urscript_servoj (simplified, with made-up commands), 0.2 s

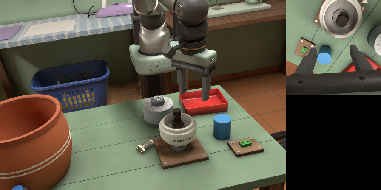R joints 27 49 44 70 -34 73 -109, 670 -33 178, 0 0 -100, -81 -58 0, 63. Torso joints 441. Camera 1325 -263 551, -87 12 -47, 19 98 -10
servoj([0.4691, 0.8637, 0.7731, 1.2291, -0.5874, 1.2704, -1.8992])
rq_move(110)
set_torso([0.441])

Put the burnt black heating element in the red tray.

servoj([0.5183, 0.8913, 0.7841, 1.1633, -0.6056, 1.3114, -1.9519])
rq_move(159)
set_torso([0.443])
